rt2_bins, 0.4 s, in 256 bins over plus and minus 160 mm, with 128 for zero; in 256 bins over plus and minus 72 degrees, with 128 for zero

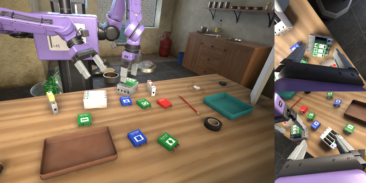R 443 142 125, 43 52 -74, 77 -64 0, 94. L 406 298 84, -5 -5 -100, -77 64 0, 94. Camera 1096 146 382, -85 25 -47, 24 97 7

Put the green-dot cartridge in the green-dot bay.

0 128 128 128 128 128 128 0 128 127 120 128 128 128 1
